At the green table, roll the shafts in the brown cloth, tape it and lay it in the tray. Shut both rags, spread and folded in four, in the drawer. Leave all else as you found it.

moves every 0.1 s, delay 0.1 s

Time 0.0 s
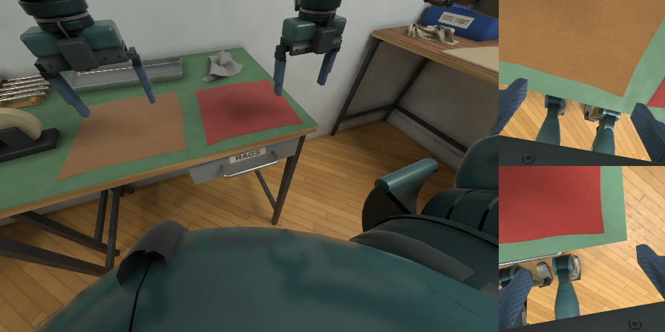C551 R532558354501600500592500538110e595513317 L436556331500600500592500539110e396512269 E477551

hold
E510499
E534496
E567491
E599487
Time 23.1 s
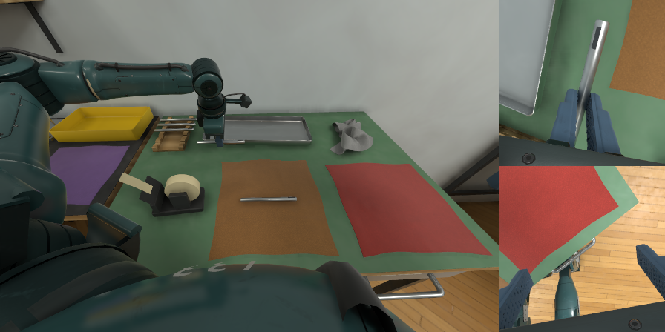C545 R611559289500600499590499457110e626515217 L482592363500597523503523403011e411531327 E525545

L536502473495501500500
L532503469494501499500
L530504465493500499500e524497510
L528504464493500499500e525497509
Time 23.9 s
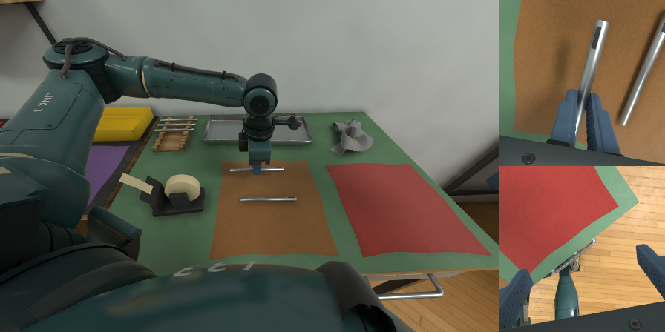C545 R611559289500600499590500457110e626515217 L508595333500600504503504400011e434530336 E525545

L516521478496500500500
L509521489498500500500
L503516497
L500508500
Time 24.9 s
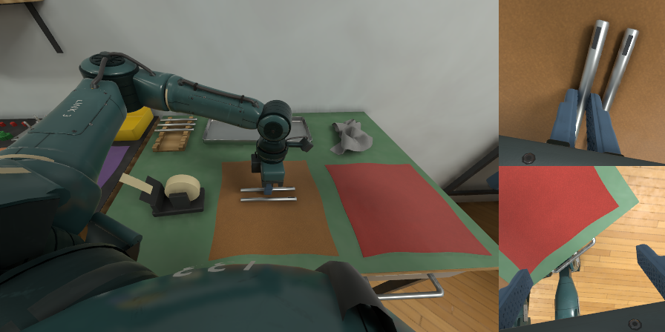C545 R611559289500600499590500457110e626515217 L513605327500600500503500400011e439535337 E525545

L499502500500501500500
L500502500
L500502500
L500502500
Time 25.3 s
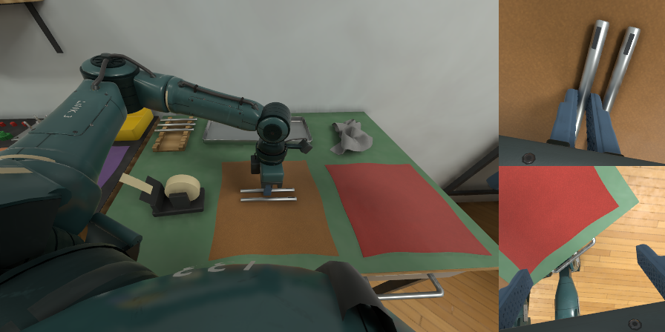C545 R611559289500600499590500457110e626515217 L512605327500600500502500400011e439536337 E525545

L500502500
L500502499
L500500500
hold
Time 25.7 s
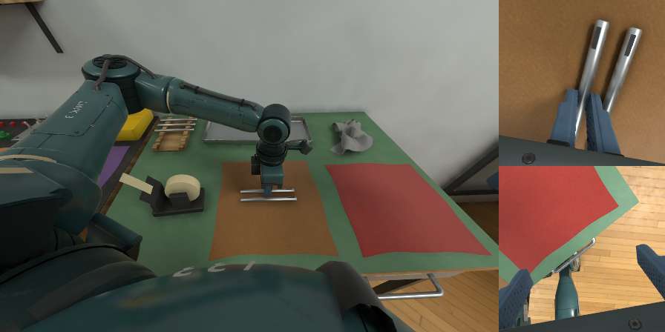C545 R611559289500600499590500457110e626515217 L512606327500600500502500400011e440536338 E525545

hold
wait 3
L500500500500500500510
L500500499500500500506
hold
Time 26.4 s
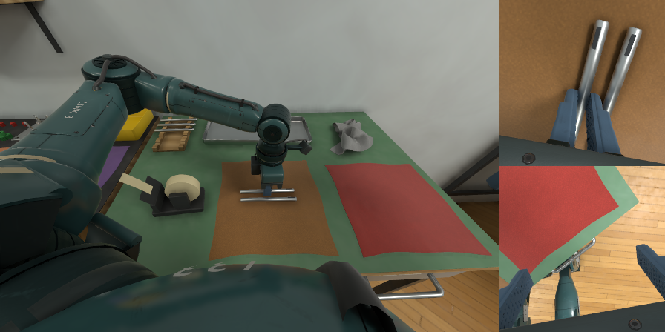C545 R611559289500600499590500457110e626515217 L512606327500600500502500400016e440536337 E525545

hold
hold
hold
L500494500
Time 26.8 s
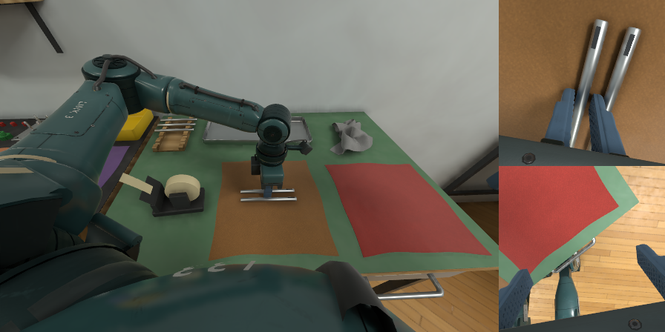C545 R611559289500600499590500457110e626515217 L512606327500600500502500400017e440536337 E525545

L499486501
L497475505
L493469512501500500503
L486477523504500500500
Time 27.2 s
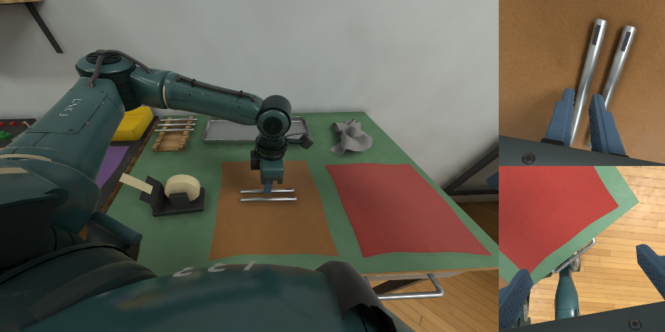C545 R611559289500600499590500457110e626515217 L511598329500600500502500400017e437532337 E525545

L479489533506500501503
L475494538506500501500
L475495539506500500500e478498493
L475496539507500500500e477496492
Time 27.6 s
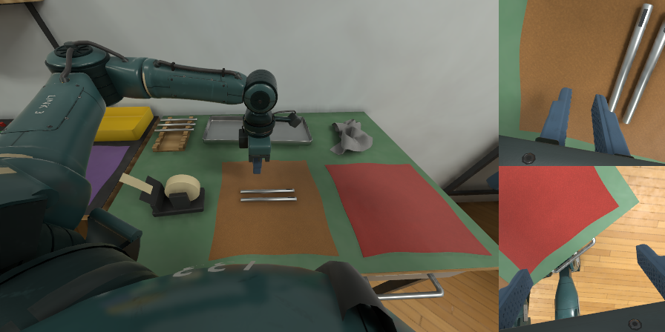C545 R611559289500600499590500457110e626515217 L502593343500600508502508400023e427531334 E525545

L475495539507500500504
L475495539507500501500
L475496538507500501500
L473496536506500500500
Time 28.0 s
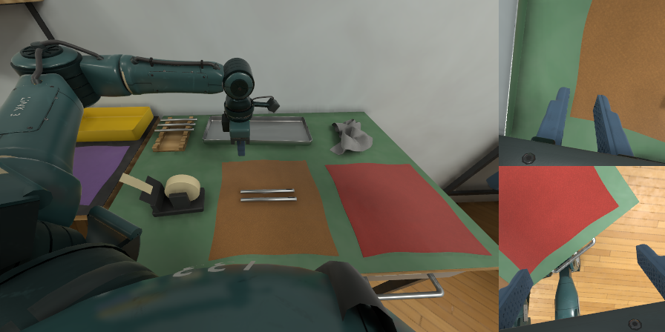C545 R611559289500600499590500457110e626515217 L492591360499598518502518402027e419531331 E525545

L469497533506500500500
L464498527506499500500
L461499521505499500500e475501485
L459500518504500501500
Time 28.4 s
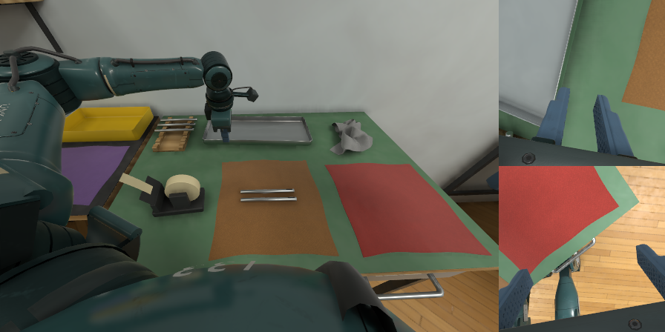C545 R611559289500600499590500457110e626515217 L478590373500596526502526404027e409532326 E525545

L458500517504500501500
L458500517504499500500
L458500517504499500500
L458500517504499500500
